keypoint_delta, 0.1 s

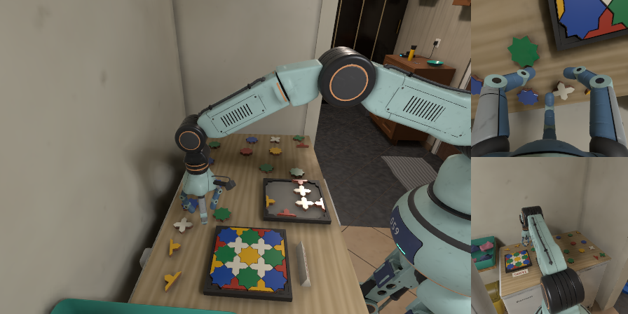R -100 529 562, 2 100 0, -75 1 -66, 52, tips 0 -34 147, 30 17 146, -30 17 147. Base. Camera 591, -1 52 85, 100 1 0

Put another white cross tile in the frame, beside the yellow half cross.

R462506497489501500501499501t500500500i500500500m500500500 B500500500
